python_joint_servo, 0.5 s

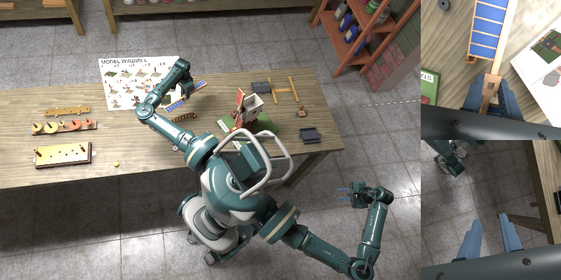R joints 87 79 -74 103 -64 92 -117, 402 -341 207, 0 44 -90, 59 72 35, 28. L joints 104 104 -95 95 95 -102 -14, 284 572 149, -2 -13 -99, 12 98 -13, 23. Torso joints 346. Base. Camera -375 -136 1472, 37 28 -88, 70 -71 7
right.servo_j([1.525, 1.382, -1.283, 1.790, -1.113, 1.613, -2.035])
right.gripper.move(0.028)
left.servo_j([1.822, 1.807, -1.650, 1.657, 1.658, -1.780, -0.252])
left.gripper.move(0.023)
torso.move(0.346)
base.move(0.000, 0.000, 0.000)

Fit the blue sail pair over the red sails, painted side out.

left.servo_j([1.821, 1.807, -1.650, 1.656, 1.658, -1.780, -0.253])
left.gripper.move(0.000)
base.move(0.023, -0.023, 0.284)
